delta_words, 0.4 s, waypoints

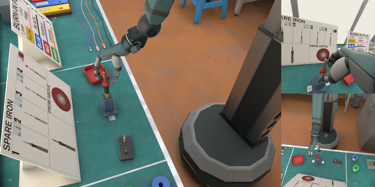R -106 671 635, -15 89 -43, -94 0 33, 36, tips 15 22 125, 21 72 125, 4 73 126. Camera 840, 2 76 65, 100 -2 0

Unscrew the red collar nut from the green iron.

R left 2 down 10 near 6 tipaway 3 ccw 3 tipright 1 close 14t500508500i500492500m500491500
